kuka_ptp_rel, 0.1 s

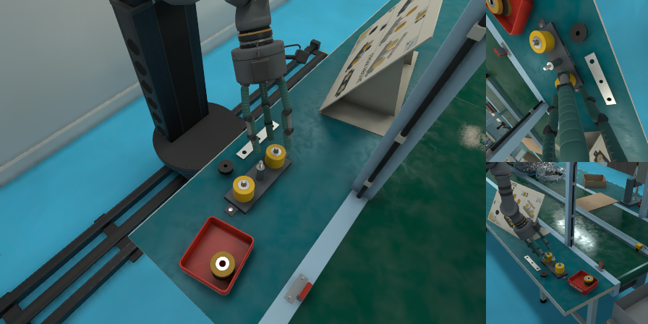R joints -13 56 41 133 -13 -28 63, 540 -220 817, 44 -22 -87, -89 -24 -39, 60. Torso joints 730. Camera 742 -566 1299, -36 45 -82, 77 64 1

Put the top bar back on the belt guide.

PTP_REL {A1 -1.96, A2 1.52, A3 -0.41, A4 -1.82, A5 0.83, A6 5.13, A7 -12.05}
GRIP(57.5)
